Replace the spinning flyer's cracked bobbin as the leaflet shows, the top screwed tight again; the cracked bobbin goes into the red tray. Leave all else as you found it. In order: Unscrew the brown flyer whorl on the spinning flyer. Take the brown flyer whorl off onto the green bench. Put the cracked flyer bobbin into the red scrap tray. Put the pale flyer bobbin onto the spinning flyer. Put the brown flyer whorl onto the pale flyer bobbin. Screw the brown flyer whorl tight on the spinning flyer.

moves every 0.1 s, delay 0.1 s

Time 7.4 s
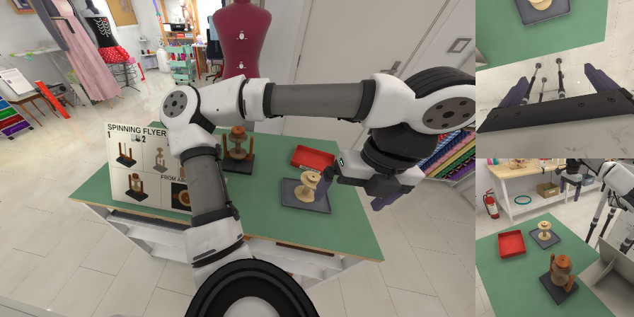C545 R560582296500600500598500482110e475542322

hold
R500497500
R500490500e500491500
R500481500e500482500
R500475500e500476500
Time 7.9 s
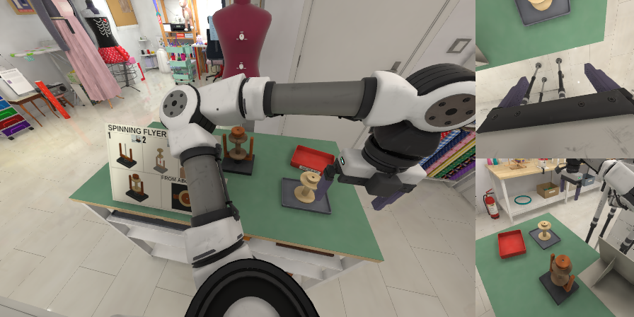C545 R560581296500600500598500482110e475542322

R500474500e500476499
R500477500e500478500
R500482500e500479501
R500489500e499484501
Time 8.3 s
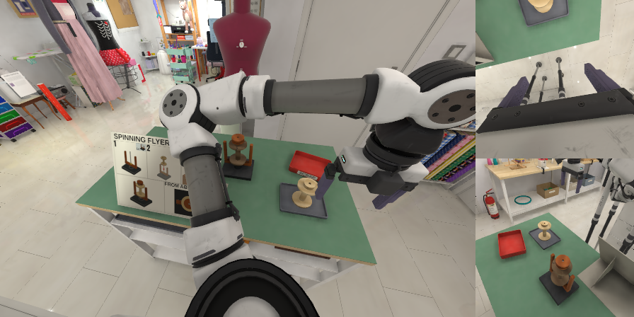C545 R560581296500600500598500482110e475542322

hold
hold
hold
hold
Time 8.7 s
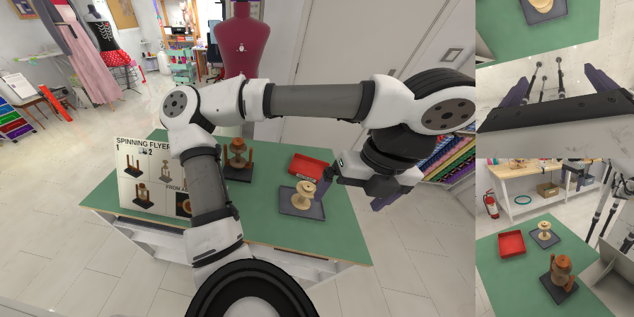C545 R560582296500600500598500482110e475542322

hold
R493501509500500500466
R486502520
R477503533
R472503541500501500500
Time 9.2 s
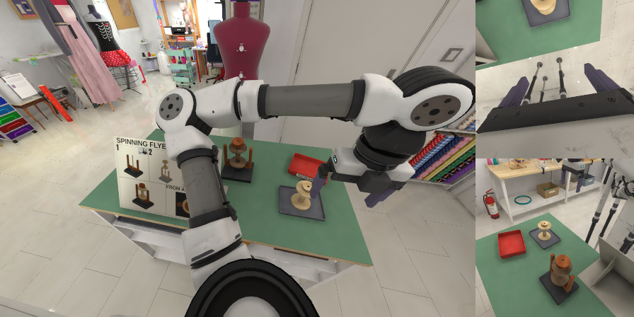C545 R556582301500600500598500482096e469547321

R468504546e463515488
R466505548500501500500e463507482
R466504548e467504481
R466504548500501500500e472499480
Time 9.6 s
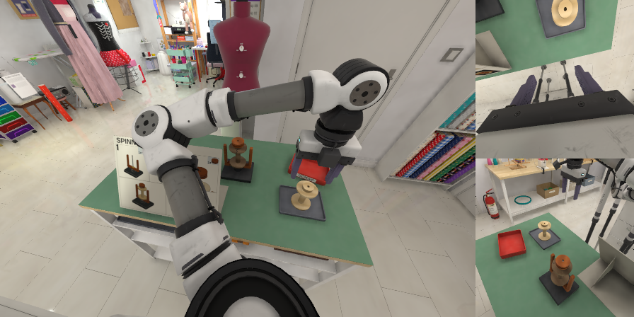C545 R543584320500600499598500480076e455552316

R467505549e477501483
R466505549501501500500e482504487
R467505548e485498487
R466504548e489496489
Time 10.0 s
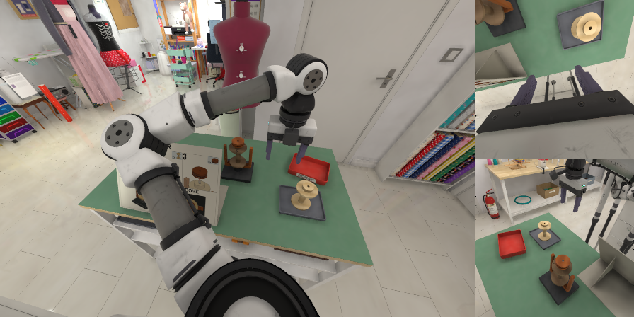C545 R529586339501600499598499479076e446552310

R467504548501501501500e493502495
R467505549e496509500
R467505550e499509503
R466505549500501500500e501508504
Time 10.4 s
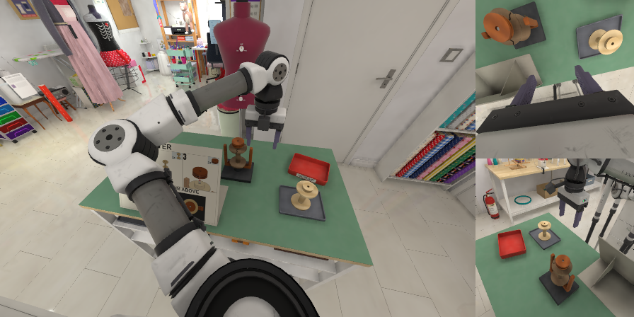C545 R515588359500600500598500478076e444554309

R468504547
R470506545
R476510538
R482516528501501500500
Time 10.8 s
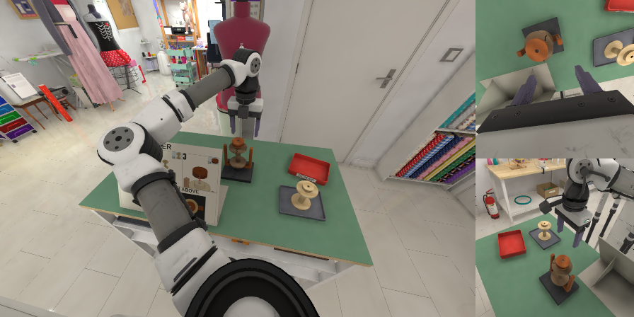C545 R502590377500600499597499477076e447557312

R491517515
R497516506
R500510501
R501506500
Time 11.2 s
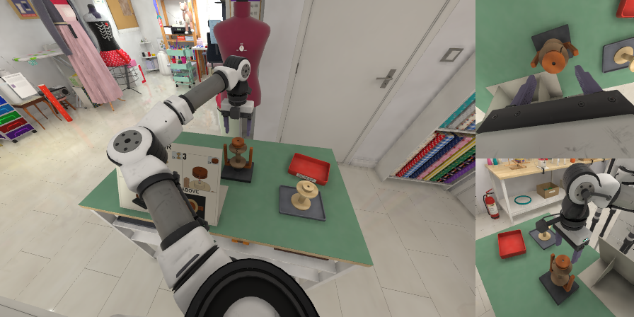C545 R498596383500600499597499476076e446560312

hold
hold
R500500500
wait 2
R500511502
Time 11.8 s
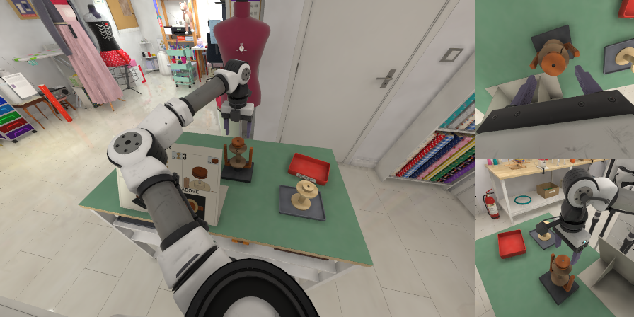C545 R498597383500600500597500476076e446561312

R501522504
R501527504
R501522502
R500515500
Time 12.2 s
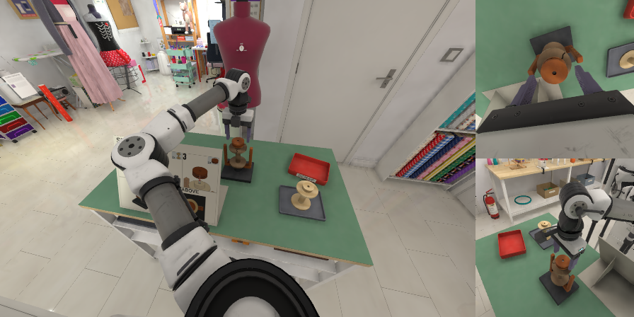C545 R498606384500600500597500477076e446565313

R500509500
R500505500
R500502500
hold
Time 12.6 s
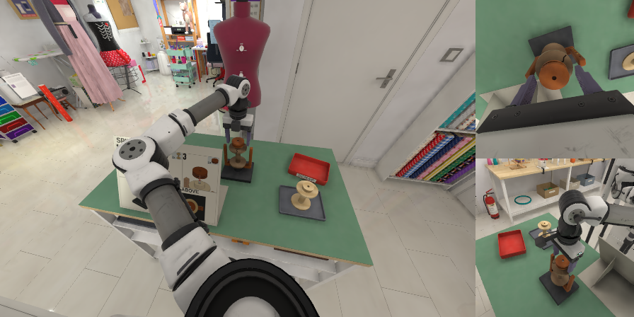C545 R498609384500600500597500477076e445566313

R500499500500500500460
R500500500500500500460
R500500500500500500460
hold
R500500500500500500460
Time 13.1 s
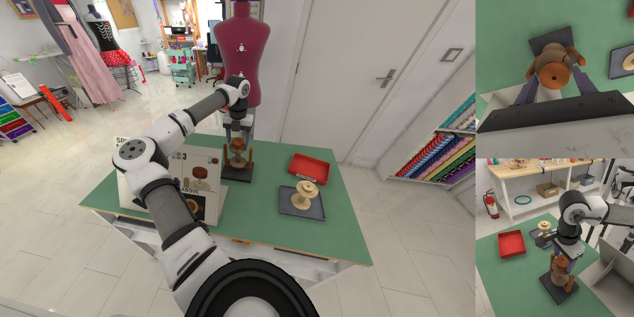C545 R498609384500600500597500477054e445566313

R500500500500500500460
R500500500500500500490
R500500500500500500490
R500500500500500500490
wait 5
R501500500500476500500
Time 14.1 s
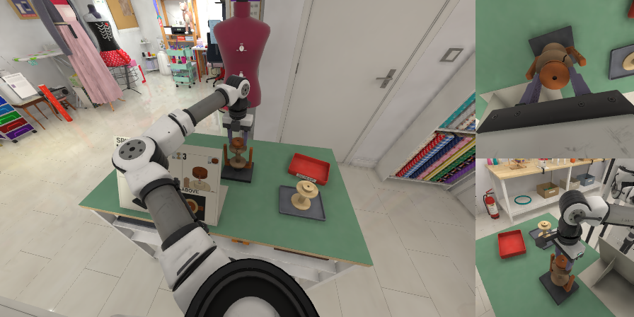C545 R498609384500600500597500477053e445566313

R501500500500452501500
R501500500500439501500
R500500500500438501500
R500500500499438501500
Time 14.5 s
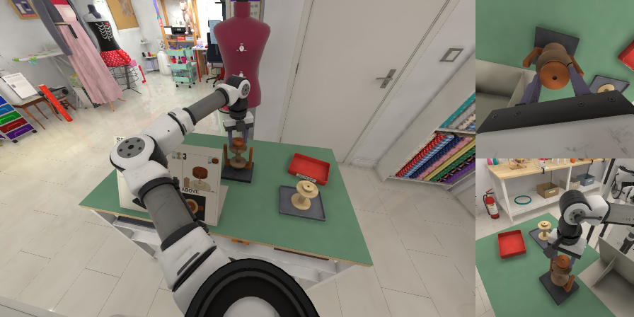C545 R498609384500600500588499548053e445564312

R500500500499438500500
R500500500499438500500
R500500500499438501500
R500500500499438500500
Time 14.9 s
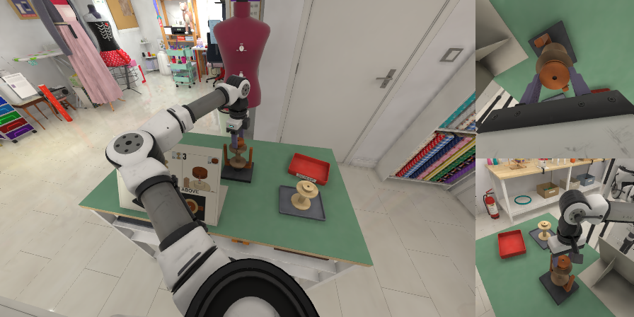C545 R498609384500600501521499598053e445560312

R500500500499438500500
R500500500499438500500
R500500499499438500500
R500500499499438500500
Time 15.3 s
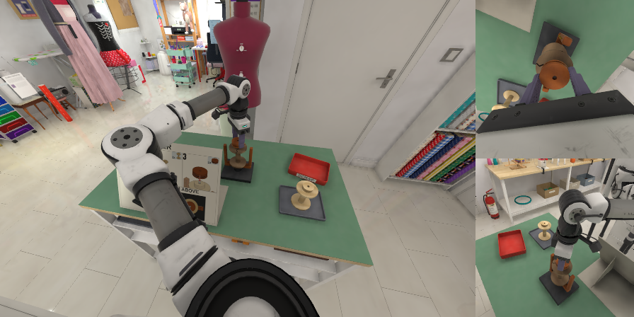C545 R498608384500600501440499580053e446556311

R500500499499439500500
R500500499499439499500
R500500499499438499500
R500500499499438499500e501498500
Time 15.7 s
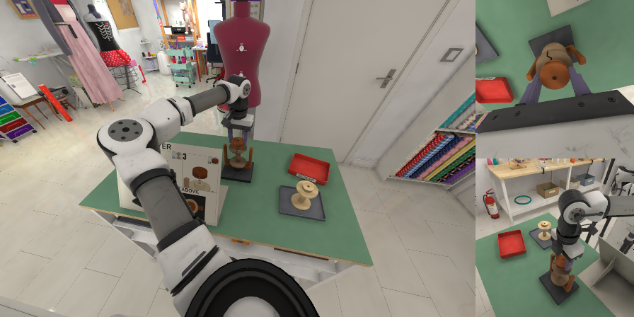C545 R498608384499600501400499507053e447551310

R500500499499438499500e499503501
R500500498499438499500
R501500498499438499500e499502500
R501501499499439500500e499503500
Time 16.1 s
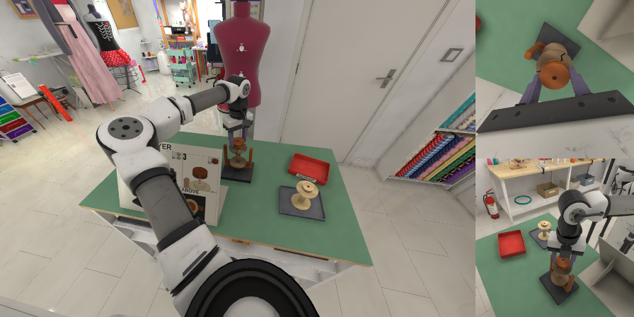C545 R498608384500600500430500428052e447551310

R501501499499439500500
R501501499500438500500e499502500
R501501499499442500500
R501501499499462500500
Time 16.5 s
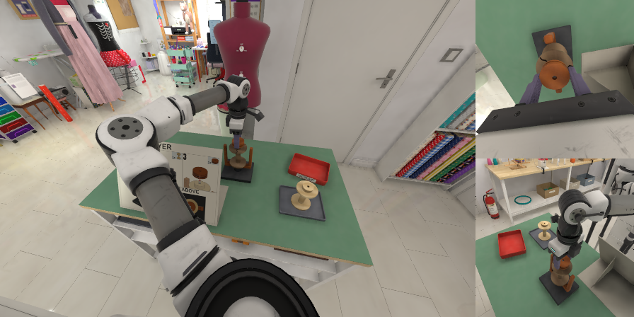C545 R498608384500600500507500400052e447551310

hold
hold
hold
R501501499500500500510
hold
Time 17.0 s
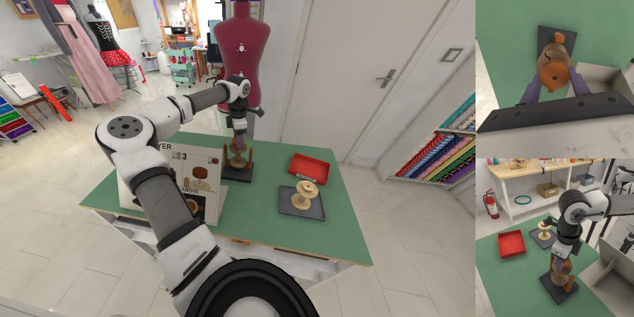C545 R498608384500600501521501402052e448550310

hold
hold
R500499500500513500500
R500499500500536500500
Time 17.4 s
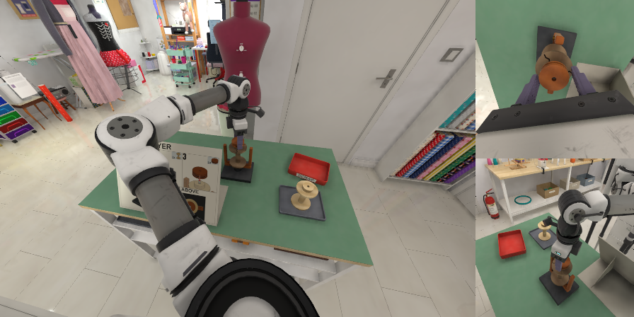C545 R498608384500600500515500401062e447551310

R500500501500554500500
R500501501500561500500e497515504
R500500500500562499500
R500500500500562499500
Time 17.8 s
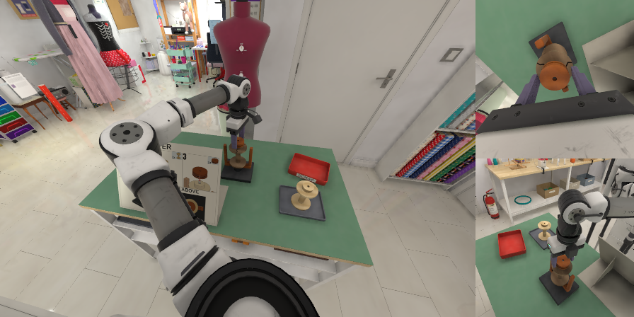C545 R498609384500600500440500420062e446556311

R500500500500561500500
R500500500501561500500
R500500500501562500500
R500500500500562500500
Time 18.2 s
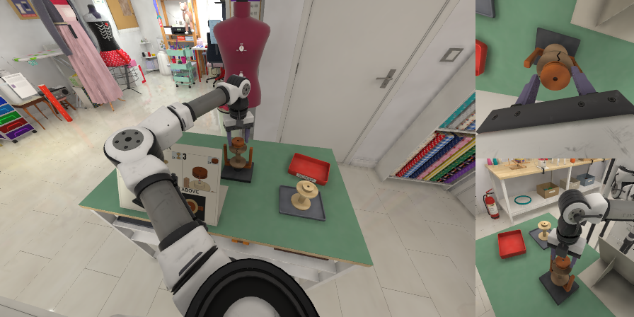C545 R498609384500600500400500493062e445560312

R501499500500562500500
R500500500500561500500
R500500500500562500500
R500500500500562500500
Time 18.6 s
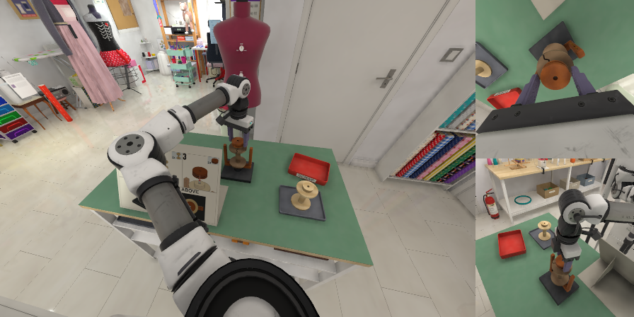C545 R498608384500600500429500571062e445563312

R500500500500562500500
R500500500500561499500
R500500500500561499500
R500500500500562500500
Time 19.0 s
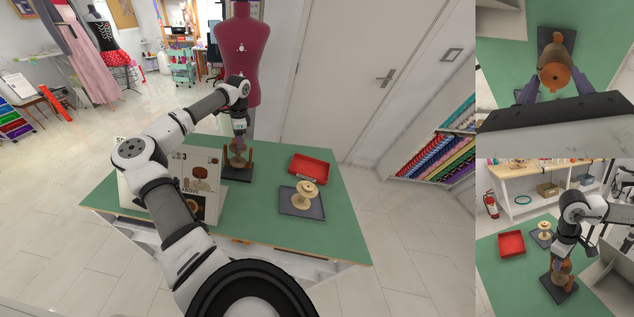C545 R498608384501600500507500600062e445566313

R500500500501562500500
R501500500501562500500
R500500500500561500500e501495500
R500500500500562500500
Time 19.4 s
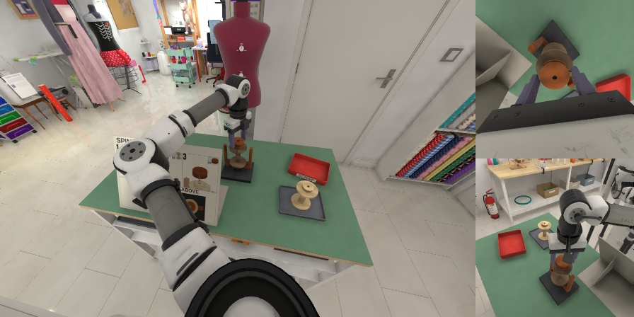C545 R499609384500600500580500560062e445567313

R500500500500562500500
R500501500500562500500
R500500501500549500460
R500500500500526500460
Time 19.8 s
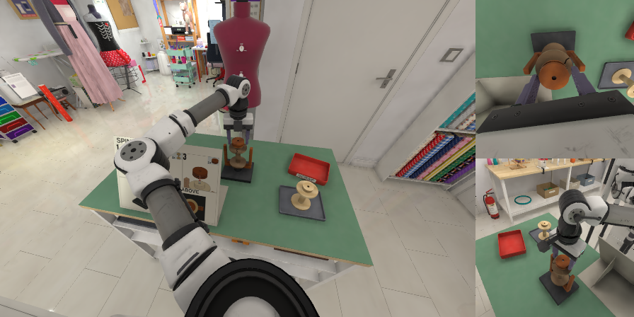C545 R498609384500600500599500483062e445568314

R500500500500507500460
hold
R501500500500500500460
R501500500500500500490
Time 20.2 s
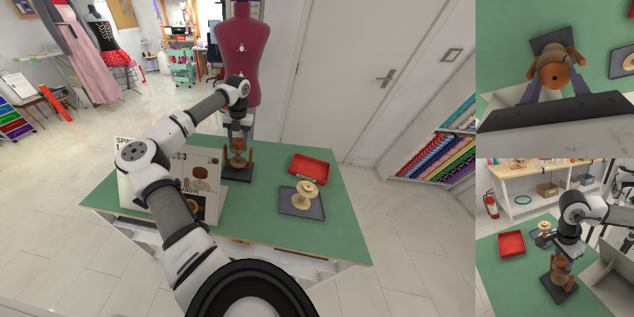C545 R498609384500600500597500477053e445568314

R501500500500487500490
R501500500500464500490
R501500500500446500500
R501500500500439500500
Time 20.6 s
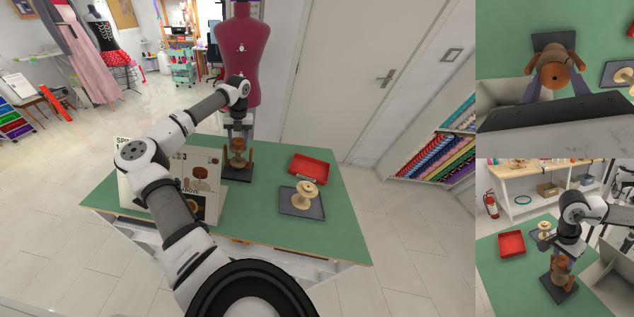C545 R498608384500600500598500518053e445567313

R501500500500438500500
R501500500500438500500
R501500499500439500500
R501500499500439500500
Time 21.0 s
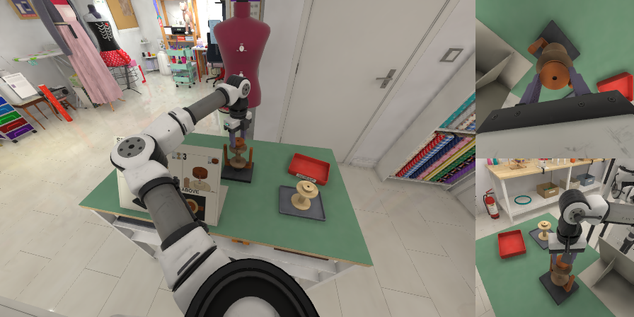C545 R498608384500600500551500586053e445564313

R501500499499438500500
R501500499499438500500
R501500499499438500500
R501500499499438500500
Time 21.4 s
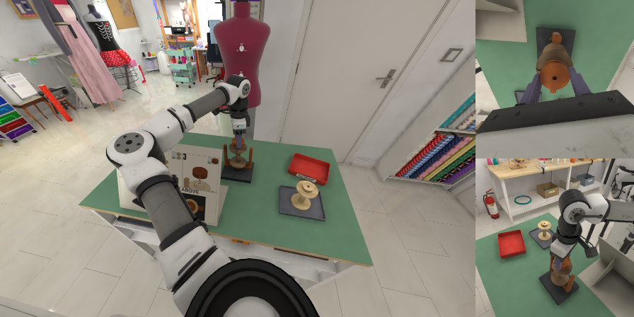C545 R498608384500600501468499595053e446560312

R501500499499438500500
R501500499499439500500
R501500499499439500500
R501500499499438500500
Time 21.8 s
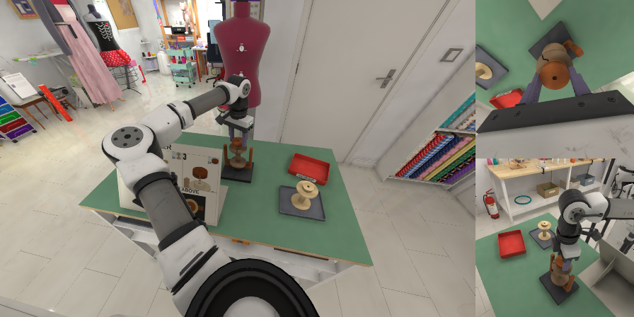C545 R498608384500600500408499538053e446556311

R501501498499438500500
R501501498500438500500
R501501498499438500500
R501501498499438500500e500500500
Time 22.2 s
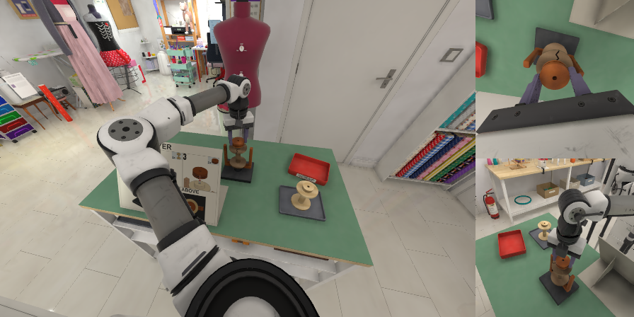C545 R498608384499600501411500454053e448551310

R501501498499439500500
R502501499499439500500e501499500
R502501499500438500500e499503500
R502501499500438500500
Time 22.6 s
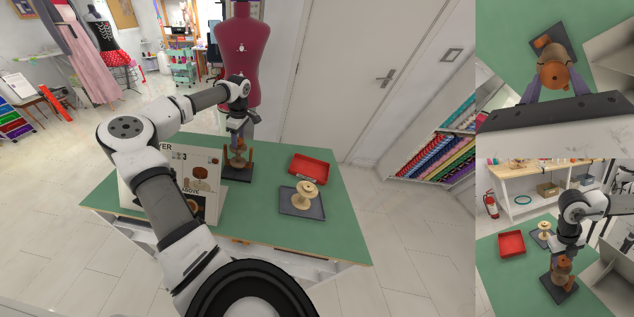C545 R498608384499600501476500403053e448551310

R502501499499451500500
R502501499500474499500
hold
hold
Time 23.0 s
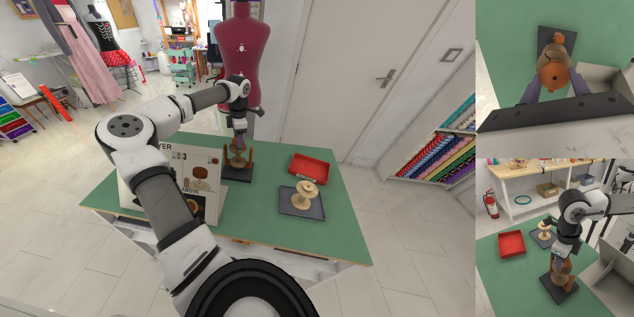C545 R498608384500600500521501402053e448550310

hold
R502501499499501500510
hold
hold
R500501500500500499500
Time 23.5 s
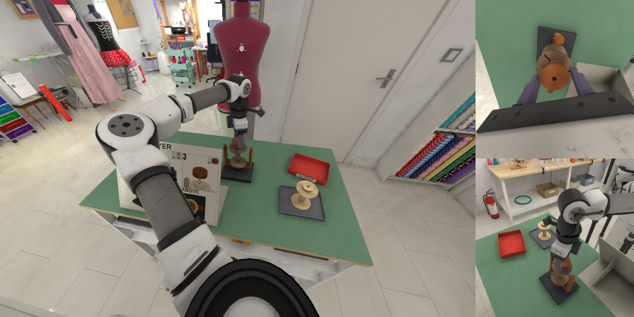C545 R499608384499600500520500402063e448550310

R499500500500513499500
R499499500500536500500e496512502
R500499500500554500500
R500501500500560500500
